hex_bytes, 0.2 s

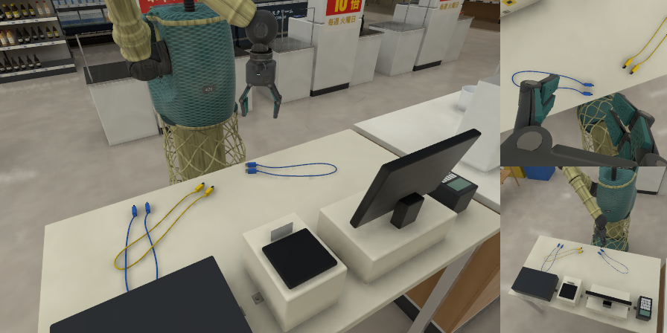R 22 381 824, -2 100 -6, -99 -1 16, 82. Base. Camera 1444, -1 58 81, 100 3 0

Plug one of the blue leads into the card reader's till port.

779805A5A7B9814B81501800800800
